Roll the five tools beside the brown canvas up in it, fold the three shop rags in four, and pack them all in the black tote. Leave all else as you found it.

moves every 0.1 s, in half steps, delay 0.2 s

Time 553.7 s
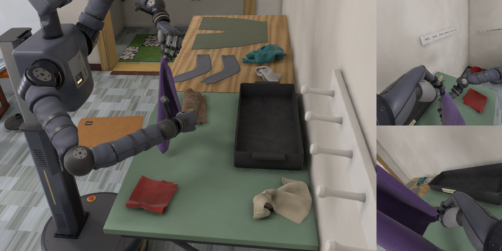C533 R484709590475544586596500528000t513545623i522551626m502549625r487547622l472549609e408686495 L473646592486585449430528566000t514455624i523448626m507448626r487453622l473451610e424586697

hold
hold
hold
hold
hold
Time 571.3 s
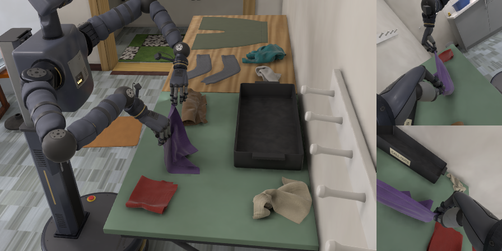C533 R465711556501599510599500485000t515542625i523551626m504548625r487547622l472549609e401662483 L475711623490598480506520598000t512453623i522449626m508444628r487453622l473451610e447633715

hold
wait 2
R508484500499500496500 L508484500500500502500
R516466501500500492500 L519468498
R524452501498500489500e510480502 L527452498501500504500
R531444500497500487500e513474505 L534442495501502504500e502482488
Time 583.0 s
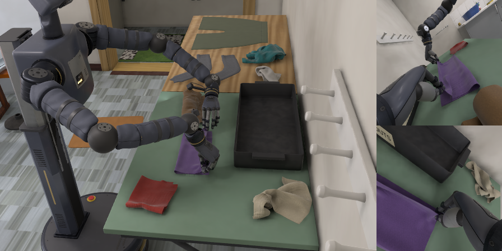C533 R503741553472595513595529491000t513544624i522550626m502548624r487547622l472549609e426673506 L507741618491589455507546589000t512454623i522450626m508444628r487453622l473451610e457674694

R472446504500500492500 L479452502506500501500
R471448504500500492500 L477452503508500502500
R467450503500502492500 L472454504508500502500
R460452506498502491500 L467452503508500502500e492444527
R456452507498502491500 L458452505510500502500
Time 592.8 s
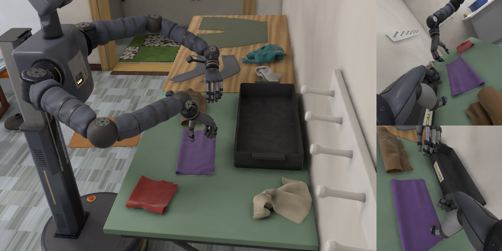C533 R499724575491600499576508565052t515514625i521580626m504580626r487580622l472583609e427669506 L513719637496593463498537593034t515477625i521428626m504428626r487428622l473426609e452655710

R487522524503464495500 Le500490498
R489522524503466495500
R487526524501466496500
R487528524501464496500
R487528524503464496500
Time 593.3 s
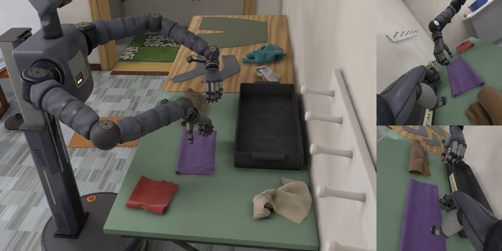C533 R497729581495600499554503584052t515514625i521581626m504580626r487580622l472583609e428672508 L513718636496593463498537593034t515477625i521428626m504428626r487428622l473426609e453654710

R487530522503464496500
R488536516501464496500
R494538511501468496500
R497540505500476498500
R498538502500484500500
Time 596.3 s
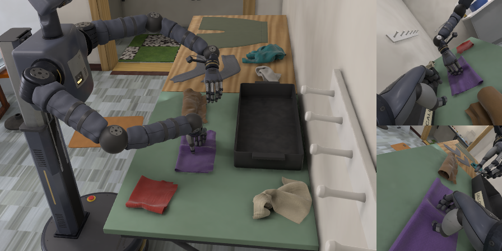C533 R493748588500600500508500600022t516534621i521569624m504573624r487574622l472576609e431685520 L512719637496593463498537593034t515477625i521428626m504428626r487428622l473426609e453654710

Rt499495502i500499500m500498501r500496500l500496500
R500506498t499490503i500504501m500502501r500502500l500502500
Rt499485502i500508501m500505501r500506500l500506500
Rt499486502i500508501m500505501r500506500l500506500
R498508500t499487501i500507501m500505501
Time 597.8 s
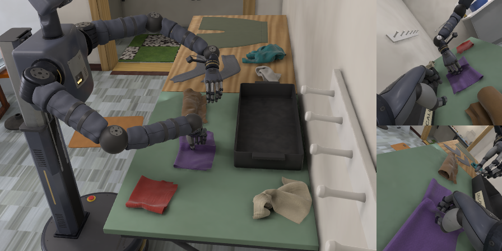C533 R493748588500600500508500600003t517545617i521561623m504565623r487568622l472571609e430685520 L513719637496593463498537593034t515477625i521428626m504428626r487428622l473426609e453654710

Rt499494503i500500501r500496500l500496500
R498508498t499494502m500499501r500496500l500496500
Rt499495502m500500501
Rt500495502i500502501r500499500l500499500
Rt500493502i500505501m500503501r500504500l500504500
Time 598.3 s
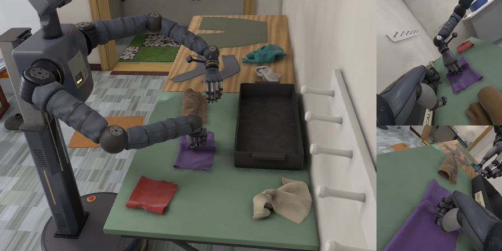C533 R493748588500600501508499600007t516539621i521559624m504563624r487561622l472563609e431685520 L512718637496593463498537593034t515477625i521428626m504428626r487428622l473426609e453654710

Rt500489502i500507501m500504501r500507500l500508500
R498508498t499489502i500507501m500504501r500507500
Rt499489502i500506502m500504502
Rt499493501i500503501m500501501r501500500l500499500
R498508498t500501500i500501500r500495500l500495500
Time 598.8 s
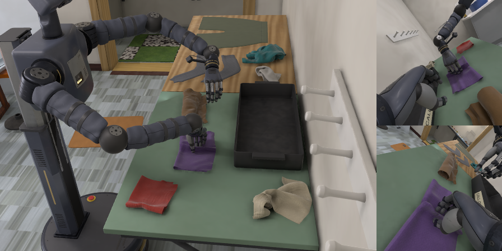C533 R493748588500600500508500600020t515531623i521566625m504566625r487567622l472569609e431685520 L512718637496593463498537593034t515477625i521428626m504428626r487428622l473426609e453654710

Rt501509498i500498499m500499499
Rt502515497i500495499m500497499
Rt502520494i500491498m500495499
Rt503525489i500487496m500493498
Rt502521490i500488496m500493498r500498500l501498500
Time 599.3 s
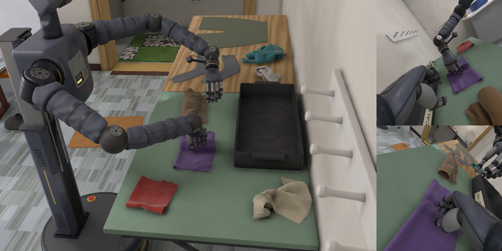C533 R493748588500600500508500600009t516540622i521562624m504564624r487563622l472564609e430685520 L512719637496593463498537593034t515477625i521428626m504428626r487428622l473426609e453654710

R500508498t502515493i500491497m500495499
Rt501510496i500493499m500496500r500497500l500498500
Rt500505498i500496499m500498500l500498500
R498510498t500503499i500497500r500498499l500498500
Rt500505498i500496499m500498500r501498499l500498500
Rt501507498m500498500
Rt502517492i499491497m500495499
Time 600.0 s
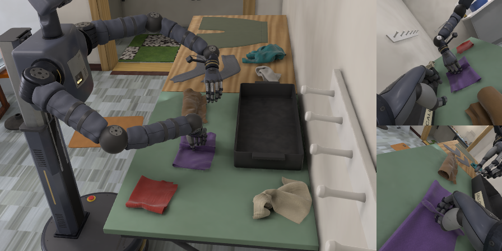C533 R493748588500600501508499600002t516543621i521559624m504561624r488559621l473560609e430685520 L512718637496593463498537593034t515477625i521428626m504428626r487428622l473426609e453654710

Rt504527485i499485494m501492497r500499500
hold
Rt504527485
Ri499484494m500492497r500498500
Rl500499500
Rt504527485m500491497
Ri500483494
R500508498
Rr500498500l500499500
R498510498t504528484i499483493m500491497
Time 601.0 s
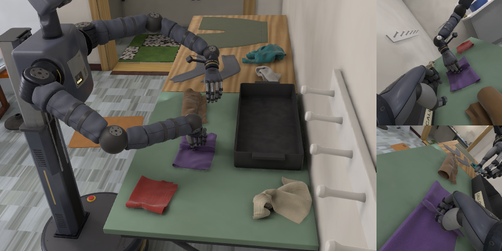C533 R493748588500600501508499600001t516544621i520559624m504560624r488558622l472559609e430685520 L512718637496593463498537593034t515477625i521428626m504428626r487428622l473426609e453654710

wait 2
Ri500482493
R502500500500500500500m501491497
R500494498
R499484496498500500500t504529484r500498499l500499500
R497464495m501491496
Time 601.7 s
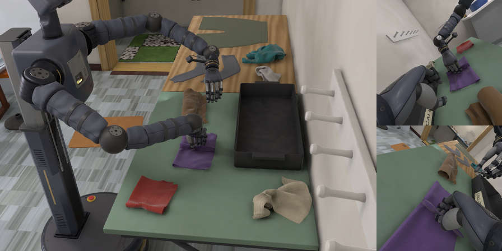C533 R493748588500600501508499600000t516544621i520559624m504559624r487557622l472558609e430685520 L512719637496593463498537593034t515477625i521428626m504428626r487428622l473426609e453654710

R498446498498500502500
R500438498i500481492m500490496
R500440498
R503440496502504500500t504529483
R506438493502508500500e502468482
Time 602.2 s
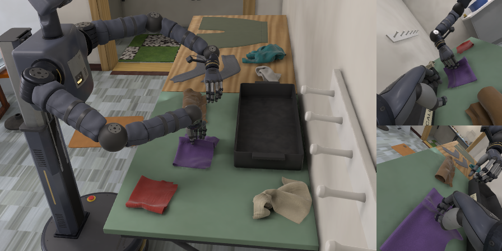C533 R493736587500600499508501600000t516544622i521559625m504559624r487556622l472557609e431679517 L513718637496593463498537593034t515477625i521428626m504428626r487428622l473426609e453654710

R507438485502510498500e499466477
R510438480502514498500
R514444474504516499500
R514456470504518501500
R513468466504522499500
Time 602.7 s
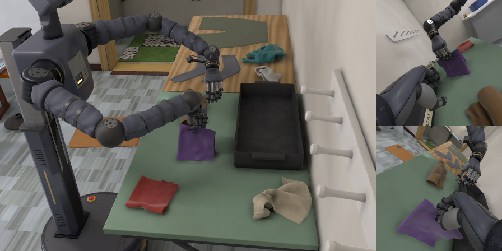C533 R495719584501600501517499598000t516544622i522559625m503559625r487556622l472557609e430671511 L513718637496593463498537593034t515477625i521428626m504428626r487428622l473426609e453654710

R512478464505528497500
R513484458505532497500
R514486452505534497500
R515488448505534497500
R514490446505534497500e469488465
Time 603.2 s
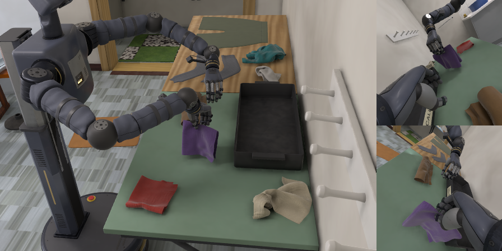C533 R498712575503600505538495592000t516544622i522559625m503559625r487556622l472557609e426669504 L513719637496593463498537593034t515477625i521428626m504428626r487428622l473426609e453654710

R514492444505532497500e470486467
R516494444505532497500
R518496444505534497500
R518496444505534495500
R517498446503532495500
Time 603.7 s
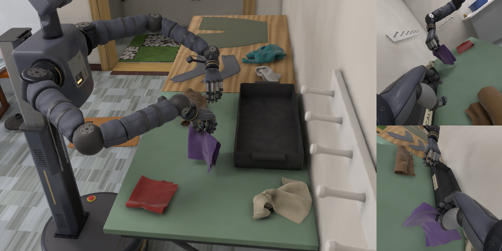C533 R503710560507599508564489576000t516544622i522559625m503559625r487556622l472557609e418667495 L512719637496593463498537593034t515477625i521428626m504428626r487428622l473426609e453654710

R519500449501532494500
R519500447501534494500
R521500447503534495500
R522500445503534495500
R523500448501534494500
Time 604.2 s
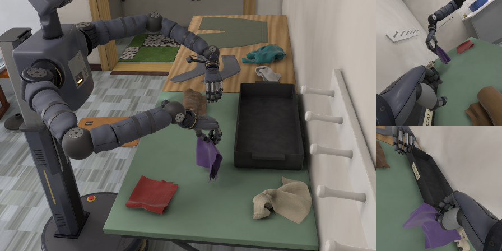C533 R509709544515599507586483549000t515544622i522559625m503559625r487556622l472557609e411666490 L513719637496593463498537593034t515477625i521428626m504428626r487428622l473426609e453654710

R525500448501534494500
R527500450501532494500
R528500453501532494500e505500503
R532500456501532494500e509500506
R535504458501530494500r500499500l500499500
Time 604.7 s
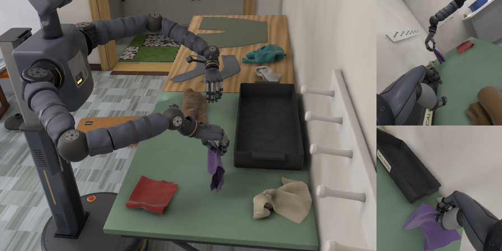C533 R515709531522598504595478523000t515544622i522559625m503559625r487556622l472557609e409667489 L513719637496593463498537593034t515477625i521428626m504428626r487428622l473426609e453654710

R537510459499528494500
R536514463499526494500
R535514469500522492500
R532512476499518494500
R525512481499514496500
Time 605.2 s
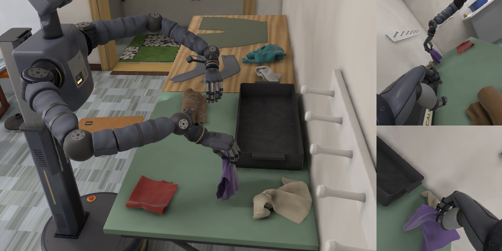C533 R525711520527596498596473496000t515544622i522559625m503560625r487555622l472556609e413669492 L513719637496593463498537593034t515477625i521428626m504428626r487428622l473426609e453654710

R515508489498510498500
hold
hold
hold
hold
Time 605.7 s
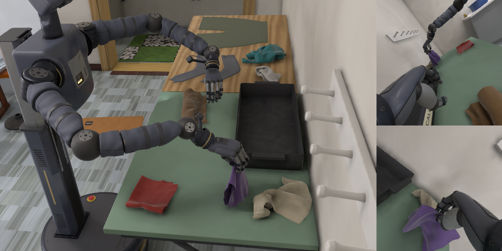C533 R531714515530595495594470486000t515544622i522559625m503560625r487555622l472556609e416672496 L513719637496593463498537593034t515477625i521428626m504428626r487428622l473426609e453654710

hold
hold
hold
hold
R500500500
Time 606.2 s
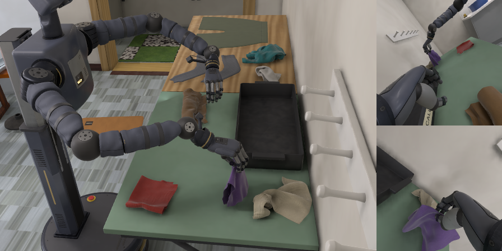C533 R531714515530595495594469486000t515544622i522559625m503560625r487555622l472556609e416672496 L513719637496593463498537593034t515477625i521428626m504428626r487428622l473426609e453654710

R494512501500500498500
R487524503
R477530503501500496500
R468530506501500494500
R460524506499500494500
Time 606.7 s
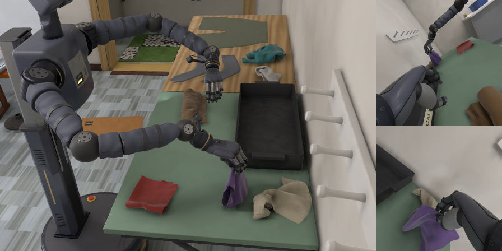C533 R529716516531595495594469486000t515544622i522559625m503560625r487555622l472556609e415673495 L513719637496593463498537593034t515477625i521428626m504428626r487428622l473426609e453654710

R454518507499500494500
R449514508500500492500e456512476
R447514509500500492500e454508476
R447516507498500491500
R452520506498500491500
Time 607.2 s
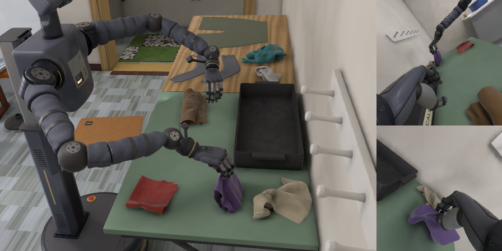C533 R519722517537593495592463486000t515544621i522559625m503560625r487555622l472556609e405678490 L513719637496593463498537593034t515477625i521428626m504428626r487428622l473426609e453654710

R454524507500500492500
R458528507500500492500
R462530506498500491500t505529484
R468528506498500491500
R474524505500500492500
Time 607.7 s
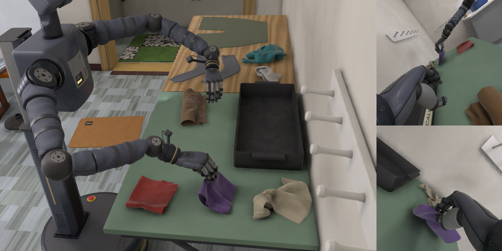C533 R505729519545589493588454487000t515544621i522559625m503560625r487555622l472556609e392683486 L513719637496593463498537593034t515477625i521428626m504428626r487428622l473426609e453654710

R481518504r500499500
R489510502i498480492m501488495
Rt505529483
hold
Rt505530483r500498499
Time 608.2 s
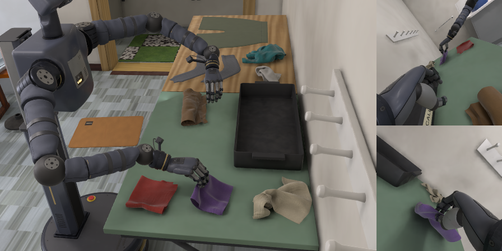C533 R500733520549587493586450487000t515545622i522559625m503560626r487555622l472556609e388686485 L513719637496593463498537593034t515477625i521428626m504428626r487428622l473426609e453654710

hold
R496502499498500498500
R489510502499500496500l500499500
R481518502499500494500
R475522503499500494500
R471526504499500494500m501487494
R470528506500500492500e477512501
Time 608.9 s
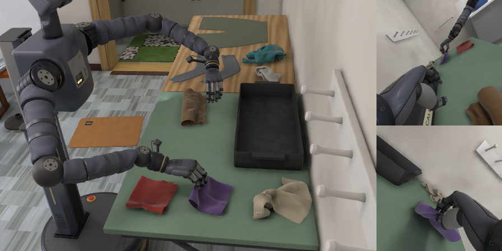C533 R497736520552585492584447487000t515545622i522559625m503560626r487554622l472555609e384689486 L513719637496593463498537593034t515477625i521428626m504428626r487428622l473426609e453654710

R472526504498500491500
R474522505497500493500
R477520503499500496500
R481516502501500496500
R487510501
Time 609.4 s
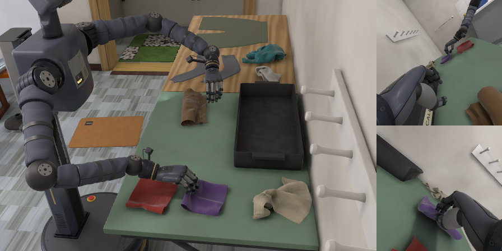C533 R491742521557582491581442488000t515545622i522559625m504560626r487554622l472555609e379691486 L513719637496593463498537593034t515477625i521428626m504428626r487428622l473426609e453654710

hold
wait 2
Rt505528485i498481492m501488495
R498500502t503514494i498488496m501493497r500502500l500504500
Rt501495501i499498499m500499499r500507500l500506500
R496500501t500488502i499501500m500501499l500507500
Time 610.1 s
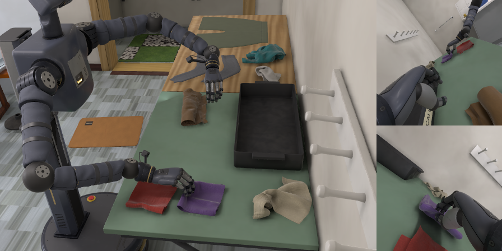C533 R488744522558581491580441488000t515545622i522559625m504560626r487554622l472555609e377693486 L513719637496593463498537593034t515477625i521428626m504428626r487428622l473426609e453654710

R494498501t500482502i500507500m500507499r501509500l499510500
R493498503t500488501i500505500m500504500r501503500l500504500
R491496502t500491500i500508500m500507500r500507500l500507500
R487494501t500497500i500504500m500503500r500504500
R484490501t500497500i500504500m500504500r500505500l500505500
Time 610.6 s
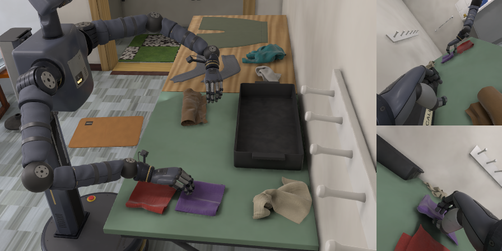C533 R487744522558581491580441488021t515529624i521564625m504565625r488564622l472566609e376692486 L513719637496593463498537593034t515477625i521428626m504428626r487428622l473426609e453654710

R481486502
R481482504500500502500
R481480504t500499500i500501500m500501500r500501500l500501500
R483480503
R485482501500500502500t500499500r500501500l500501500
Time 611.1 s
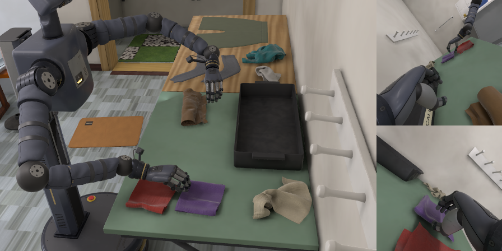C533 R482741523558581491580441488030t515525624i521569625m504569625r488570622l472572609e374690484 L513719637496593463498537593034t515477625i521428626m504428626r487428622l473426609e453654710

R490484500
R493486503
R496492501
hold
R500500500
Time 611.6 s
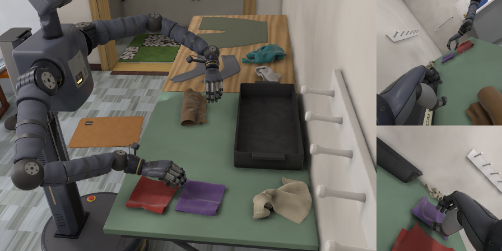C533 R479737523557582491581442488031t515524624i521570625m504570625r488571622l472573609e372686482 L513719637496593463498537593034t515477625i521428626m504428626r487428622l473426609e453654710

hold
R502496500t500498500i500502500m500502500r500502500l500502500
R504478499501500504500
R509458498502500509500t500495500i500505500m500505500r500504500l500504500
R517440495502500511500
R526432495503500513500t500495500i500504500m500504500r500504500l500504500
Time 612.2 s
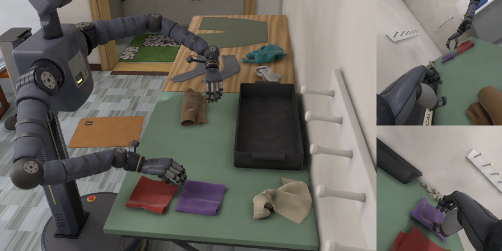C533 R479733523555583491582444488035t515522624i521572625m504572625r488573622l472574609e372685482 L513719636496593463498537593034t515477625i521428626m504428626r487428622l473426609e453654710

R533432497503498515500i500503500m500503500r500503500l500503500
R538438496503498515500t500496500i500503500m500503500r500504500l500504500e540468496
R545444491503500515500
R552448488501500515500i500502500m500502500r500502500l500503500
R555456491501500513500r500501500
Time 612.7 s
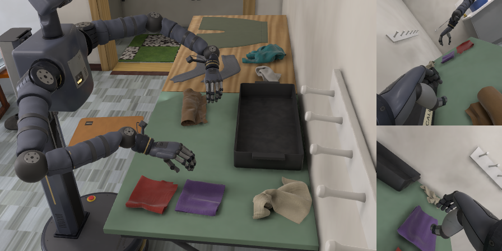C533 R487716522544589494588455487047t515516624i521578625m504578625r488579622l472580609e379676479 L513719637496593463498537593034t515477625i521428626m504428626r487428622l473426609e453654710

R555464491502500511500t501498500i500502500m500502500r500501500
R549474492502500509500r500501500
R539482492501500506500
R519492496
R504498499
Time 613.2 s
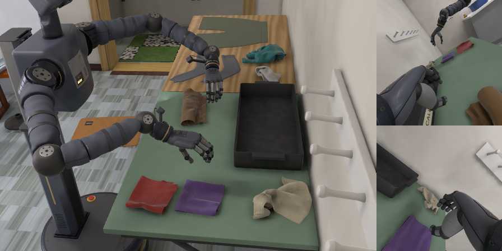C533 R501707520535594495593465487052t515513624i521580625m504580625r488580622l472583609e391674482 L513719637496593463498537593034t515477625i521428626m504428626r487428622l473426609e453654710

R500500500500500500500
hold
hold
R514502491500500498500
R530506482501502496500t500502500i500499500
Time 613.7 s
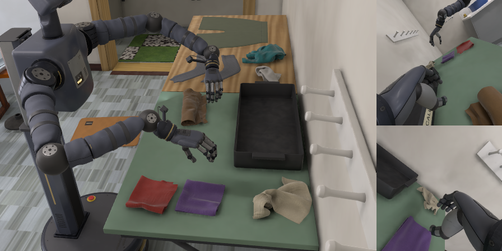C533 R503706519534594495593466487052t515513624i521580625m504580625r488580622l472583609e394673483 L513719637496593463498537593034t515477625i521428626m504428626r487428622l473426609e453654710

R544510475499502494500t500501500m500499500
R551514470497500493500m501500500r500499500l500499500
R552518468499500494500m500499500
R549520470500500492500t500501500m500500501
R547522469498500491500m500499500e523508515
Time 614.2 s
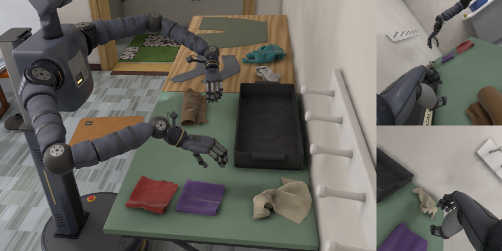C533 R513709513537593494592462487051t515514624i521579625m504580625r488580622l472582609e398675485 L513719637496593463498537593034t515477625i521428626m504428626r487428622l473426609e453654710

R545526471498502491500
R543526472500502492500i500499500
R540530474500500492500i499500500r500499500l500499500
R536530473498500491500t500505500i500498500m500499500
R532534474497500493500t499500500i500500501m499500500
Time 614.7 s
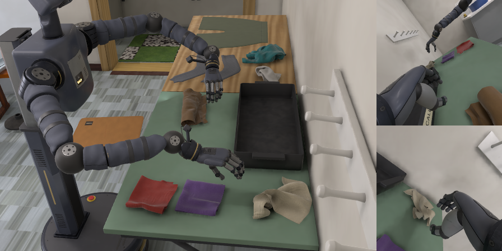C533 R526715505544590494589456486049t516515624i521579625m504579625r488580622l472582609e404679490 L513719637496593463498537593034t515477625i521428626m504428626r487428622l473426609e453654710

R530538474499502494500t500505500i500497500m500498500
R530542474499502494500t500499500i500499500m500500501r500499500l500499500
R528548475499500494500m500499500
R525552477499500494500
R525554479499500494500
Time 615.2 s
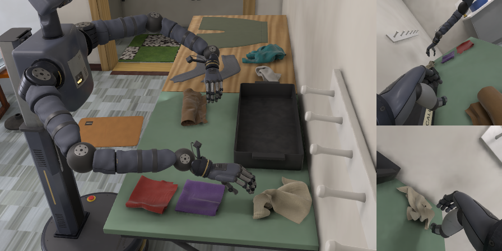C533 R535726498549587493586451486045t515518624i521577625m504578626r488578622l472580609e411683496 L513719637496593463498537593034t515477625i521428626m504428626r487428622l473426609e453654710

R526554483499500496500
R527550489
R524544495
R517538495
R513524495
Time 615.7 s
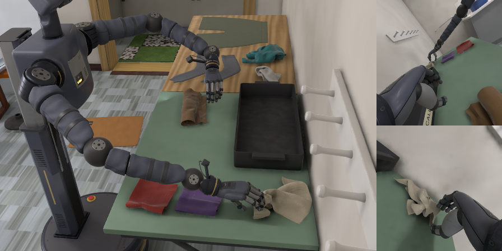C533 R542740494552585493584448487046t515516624i521577625m504577625r488578622l472580609e420687507 L513719636496593463498537593034t515477625i521428626m504428626r487428622l473426609e453654710

R509508496
hold
R500502498
Rt499499501
hold
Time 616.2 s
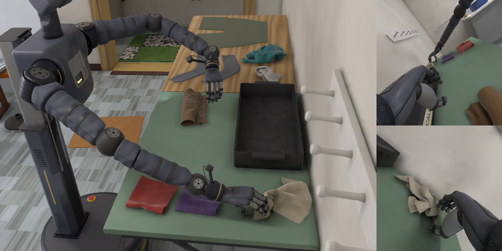C533 R544744493552585492584447487045t515517624i521577625m504577625r488578622l472580609e428685516 L512719637496593463498537593034t515477625i521428626m504428626r487428622l473426609e453654710

Rr500497500l500497500
Rt500507499i500496500m500498500r500494500l500494500
R500504500t501515497i500491499m500495499r500494500l500494500
R500506500498500498500t502526493i500485497m500492498r500496500l500496500
Rt502527491i499485496m500491498r500496500l500496500
R498502500t499493503i500501501m500499501
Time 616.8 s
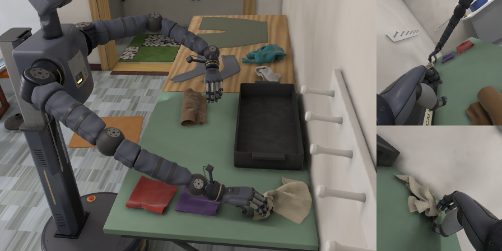C533 R544744493552585492584448487035t515524624i521573625m504575625r488573622l472575609e429685517 L513719637496593463498537593034t515477625i521428626m504428626r487428622l473426609e453654710

R498502502t498488506i500503503m500498502r500495500l500495500
Ri501502502m500498501r500495500l500495500
Rt500500501i500497500m500496500r500495500l500495500
R500502498i500495500m500495500r500495500l500495500
R498502500t500505500r500495500l500494500
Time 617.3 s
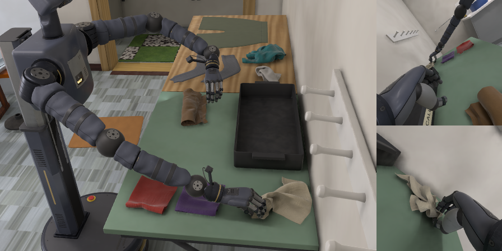C533 R544745493553585492584447487021t515530624i521565625m504567625r488565622l472567609e428686517 L513719636496593463498537593034t515477625i521428626m504428626r487428622l473426609e453654710

Ri500496500m500496500r500495500
R498502500i500496500m500495500
Rm500495500
Rt501511496i500494498m500498499r500497500l500497500
Rt503524490i499488495m501495497r500496500l500496500
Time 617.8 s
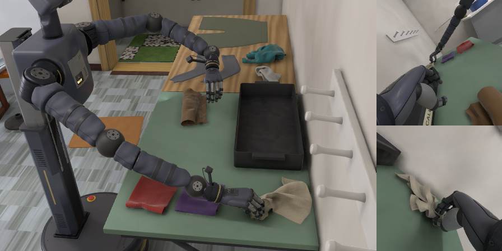C533 R544746493553585492584447487010t515535624i521559625m504561625r488559622l472561609e428686517 L513719637496593463498537593034t515477625i521428626m504428626r487428622l473426609e453654710

Rt504530485i499484493m501493496
R500500500t504529484i499483493m500493497
Rt505529483i499482492
Rm500493497
R500502500t505528484i498480491r500499500l500499500
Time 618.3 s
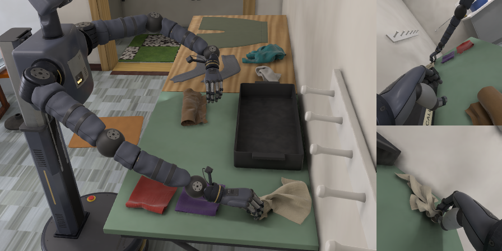C533 R544746493553585492584447487000t515544622i521557625m504557623r488555622l472557609e428686518 L513719637496593463498537593034t515477625i521428626m504428626r487428622l473426609e453654710

hold
Rt505528484m501492497
Rr500499500l501499500
hold
hold
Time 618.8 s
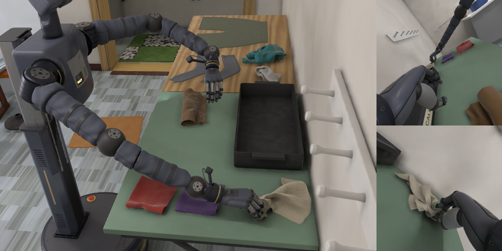C533 R544746493553585492584447487000t516547621i525557625m504557624r488554622l472556609e429686518 L513719637496593463498537593034t515477625i521428626m504428626r487428622l473426609e453654710

hold
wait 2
R497482504
R495460505
R491438504
R488428508
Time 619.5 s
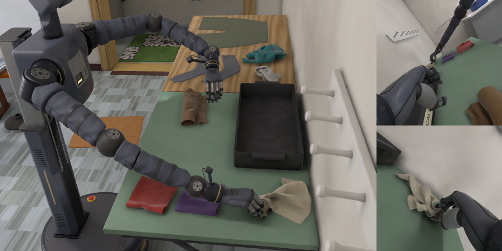C533 R544744494553585492584447487000t516547621i525557625m504557624r488553622l473555609e425687513 L513719637496593463498537593034t515477625i521428626m504428626r487428622l473426609e453654710

R490422508502498500500t504527485e470474449
R494424511e481462455
R494424509502498500500m500491496l500499500
R494426509504498499500t504527484r500499500
R496424509504496499500
